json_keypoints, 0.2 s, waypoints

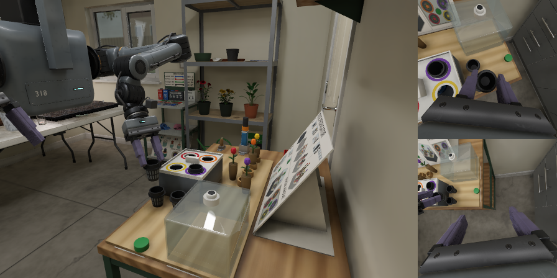R 383 -334 287, 44 21 -87, 16 -98 -15, 94. L 471 -53 171, 50 -29 -82, -50 -86 0, 42. Base. Camera 850 -554 436, -36 88 -32, 93 38 0
{"right": {"points": [329.5, -359.2, 391.2, 373.4, -278.7, 295.1, 391.9, -389.8, 278.0]}, "left": {"points": [411.4, -18.9, 269.6, 455.2, -80.4, 171.2, 486.7, -26.5, 171.3]}, "base": [0.0, 0.0, 0.000]}

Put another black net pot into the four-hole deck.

{"right": {"points": [329.3, -359.1, 390.9, 373.3, -278.6, 294.7, 391.7, -389.8, 277.7]}, "left": {"points": [414.4, 23.1, 282.0, 463.1, -31.3, 183.1, 487.7, 16.4, 183.5]}, "base": [0.1, 0.2, 0.000]}
